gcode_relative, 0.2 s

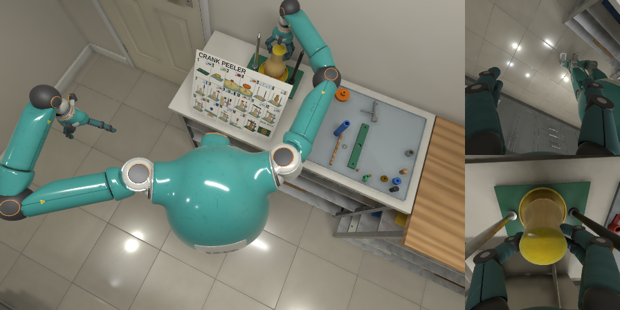R 582 -325 174, -1 1 -100, -50 -87 0, 53, tips 0 -35 145, 12 35 146, -12 35 146. L 232 430 277, 0 0 -100, 0 -100 0, 126, tips 0 75 145, 12 -74 147, -12 -74 147. Base. Camera -175 -42 1131, 30 -3 -95, -10 -100 0

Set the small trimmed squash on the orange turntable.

T1 G91 G1 X0.4 Y0.0 Z-1.9 A0.0 B0.0 C0.0 S57.7
T1 M100 (thumb) 0.0 -25.7 6.0
T1 M100 (index) 0.0 21.0 4.1
T1 M100 (middle) 0.0 21.0 4.0
